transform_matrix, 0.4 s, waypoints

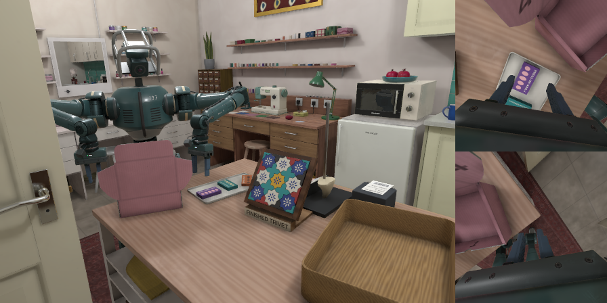R 439 -196 128, 0 0 -100, 4 -100 0, 24. L 462 221 113, 11 -6 -99, -84 -54 -6, 66. Base. Camera 1650 55 557, -93 22 -29, 25 97 -4
right matrix: 0.999 0.041 -0.002 0.439 0.041 -0.999 0.002 -0.196 -0.001 -0.003 -1.000 0.128; gripper: 0.024
left matrix: 0.528 -0.843 0.106 0.462 -0.842 -0.535 -0.062 0.221 0.109 -0.057 -0.992 0.113; gripper: 0.066
base: 0.000 0.000 0.000

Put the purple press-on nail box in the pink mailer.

right matrix: 0.999 0.041 -0.007 0.439 0.041 -0.999 -0.004 -0.196 -0.007 0.004 -1.000 0.127
left matrix: 0.328 -0.945 0.007 0.462 -0.945 -0.328 -0.005 0.252 0.007 -0.005 -1.000 0.104
